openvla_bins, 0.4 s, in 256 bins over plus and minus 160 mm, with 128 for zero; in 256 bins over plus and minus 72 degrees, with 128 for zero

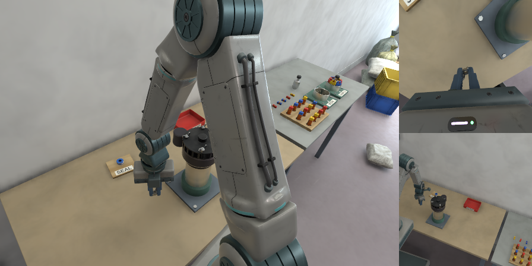R -140 183 733, -10 76 64, 98 -2 18, 12. Base. Camera 1529, 10 -75 -65

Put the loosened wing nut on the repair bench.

120 179 171 127 134 134 3 128 128 128
